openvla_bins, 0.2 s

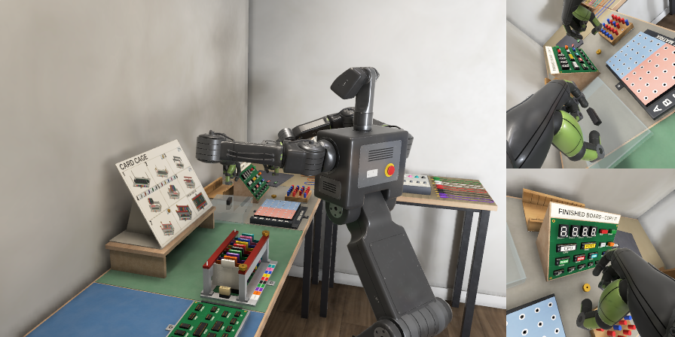R 82 30 2060, -2 97 24, -45 -23 86, 26, tips 16 18 107, 17 76 108, 7 43 74, -10 41 66, -21 39 60. L -83 65 1847, -2 97 26, -36 23 -90, 26, tips 16 -18 107, 16 -75 108, 6 -44 74, -10 -41 66, -21 -39 60. Base. Camera 702, 2 -97 -26

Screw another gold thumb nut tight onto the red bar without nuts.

129 128 128 128 128 128 70 128 128 128 128 128 128 128 128 128 128 128 128 128 128 128 128 128 128 128 128 128 70 128 128 128 128 128 128 128 128 128 128 128 128 128 128 128 142 113 115
